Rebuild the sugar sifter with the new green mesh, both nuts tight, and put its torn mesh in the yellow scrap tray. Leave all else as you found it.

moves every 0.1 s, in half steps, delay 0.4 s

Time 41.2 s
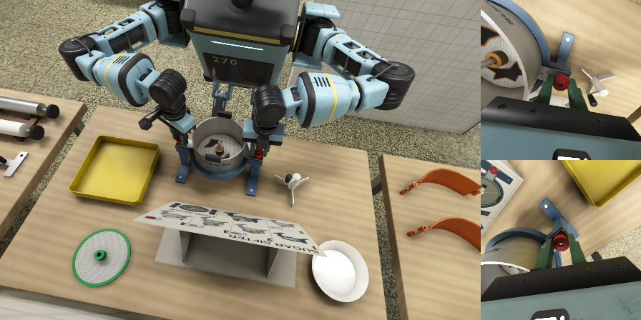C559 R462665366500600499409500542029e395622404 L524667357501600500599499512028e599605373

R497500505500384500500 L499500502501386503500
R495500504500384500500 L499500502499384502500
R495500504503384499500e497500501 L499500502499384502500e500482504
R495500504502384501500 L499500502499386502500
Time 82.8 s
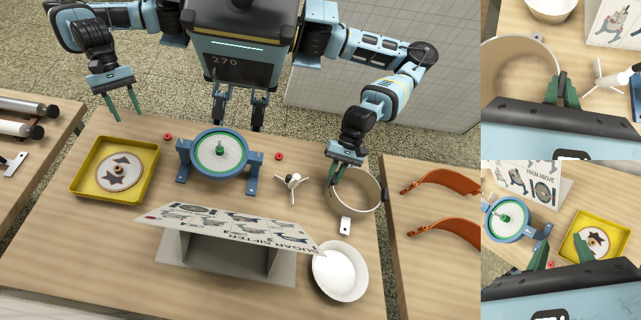C559 R429642368530579447413500451048e364622454 L586680342480580443405499531012e651626427

L428408528497532498500
L411422537499540497500
L399438541499544497500e478472449
L392452546497546498500e473470445
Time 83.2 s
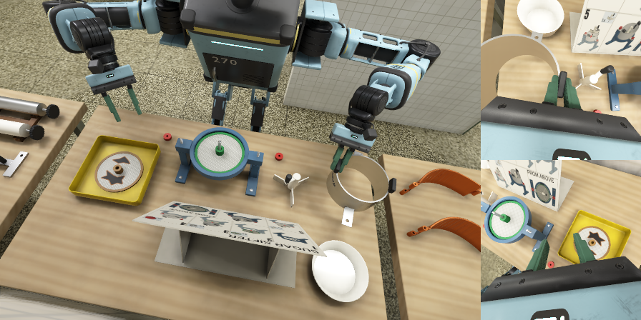C559 R429642368530579446413500451048e364622454 L579659345475580445409499541012e650623425

L389460549496548500500e469468443
L390466552498548499500
L389464549498548499500
L389466549498548499500
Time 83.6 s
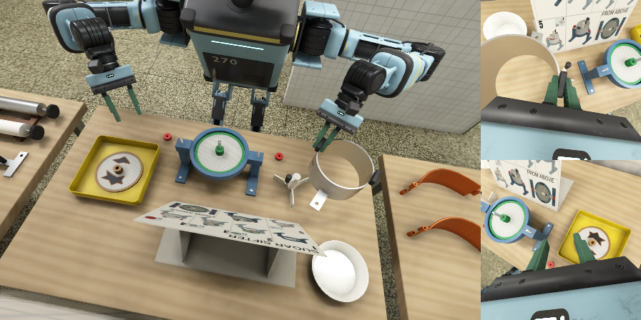C559 R429641368530579446413500451048e364622454 L558645353459580456426499567012e646617415

L391466550497548501500e437464430
L391466550496548500500e427460431
L391468550496548500500e418466430
L393472551497548501500e409472434
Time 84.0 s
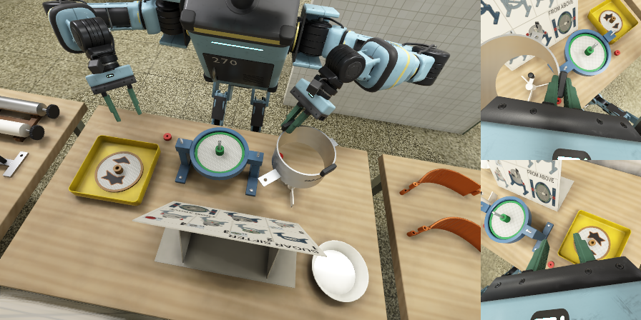C559 R429642368530579446413500451048e364622453 L534639364446580474455499589012e636611400

L398484550497546501500e409480441
L406500545497542501500e412492448
L427518535497532501500
L460540520499518502500
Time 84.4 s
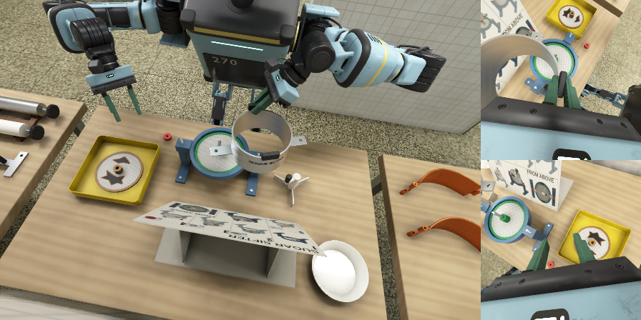C559 R429642368530579446413500451048e364622453 L510632375440580495491500600012e618604385

L485554505
L498556499
L503542499497500501500
L503522499
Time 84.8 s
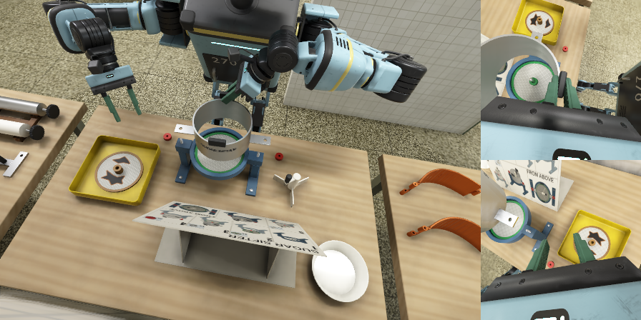C559 R428642368530579446413500451048e364622453 L494636383440580509515500599012e603605376

L500508500
hold
hold
hold
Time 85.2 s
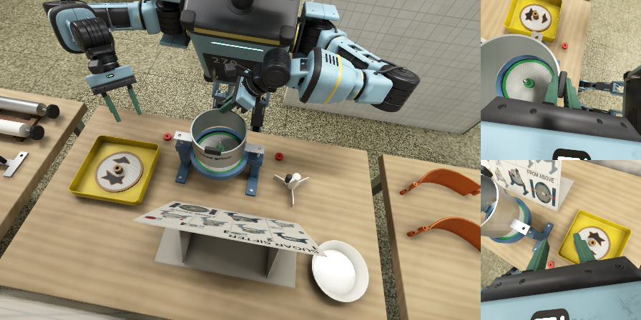C559 R429642368530579446413500451048e364622453 L494646383440579510516500599012e604610374

L503500499
L502502501
L502506501
L502506501
L502506501
L502506501
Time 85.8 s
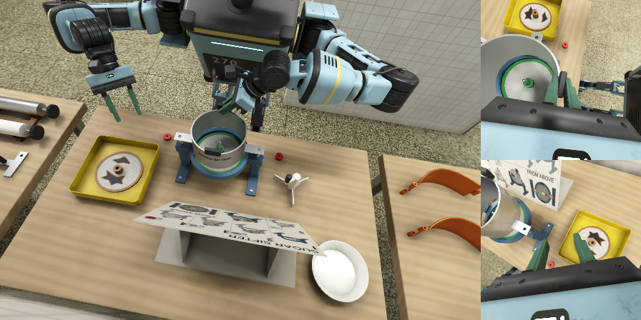C559 R429642368530579446413500451048e364622453 L494646383440579510516500599012e604610374

L502508501
L501508498
L501510498
L500512500
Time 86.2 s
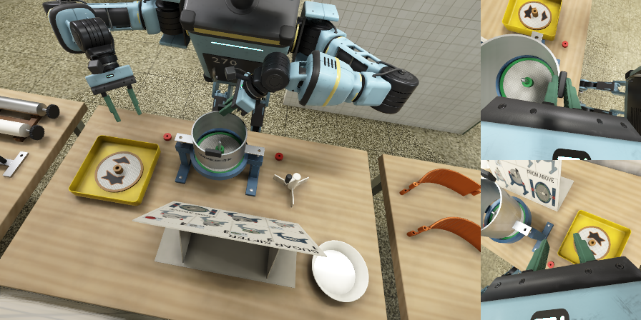C559 R429642368530579446413500451048e364622453 L494648383440579510516500599012e604611374

L502510501
L502508501
L500506500
L500508500
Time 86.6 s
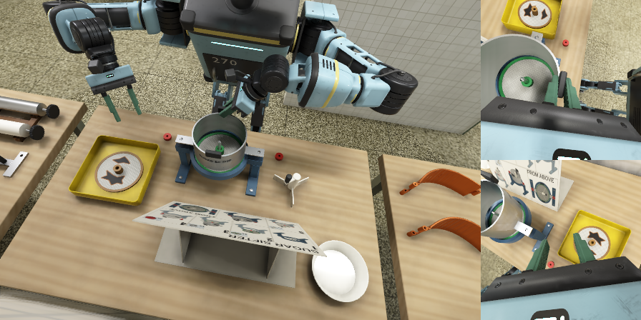C559 R429642368530579446413500451048e364622453 L495651383440579510516500599012e604612374

L500508500
L500508500
L500508500
L500508500497500501500
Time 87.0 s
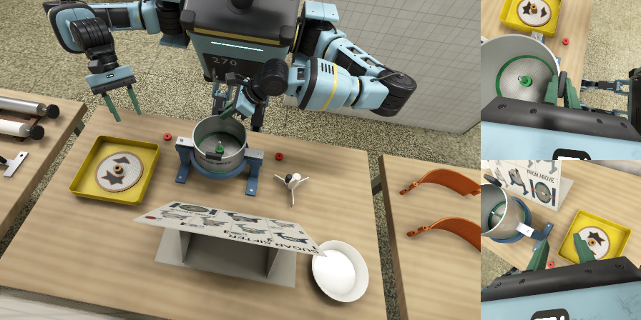C559 R429642368530579446413500451048e364622453 L495653383440579510516500599012e604614374

L500498500
L500498500500500500500
hold
hold
